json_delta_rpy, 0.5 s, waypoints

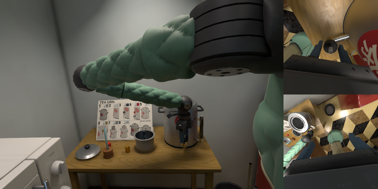R 687 1 704, 0 0 -100, 0 -100 0, 110. L 564 328 112, 0 0 -100, 93 -37 0, 51. Base. Camera -262 317 595, 93 27 -25, 26 -96 -8

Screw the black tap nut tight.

{"right": {"position": {"x": 0.2, "y": -0.2, "z": 0.4}}, "left": {"position": {"x": -0.5, "y": 0.4, "z": 0.1}, "rotation": {"roll": 0.1, "pitch": 0.3, "yaw": -2.0}, "grip": 0.28}, "base": {"forward": 0.0, "left": 0.4, "turn_left": 0.0}}
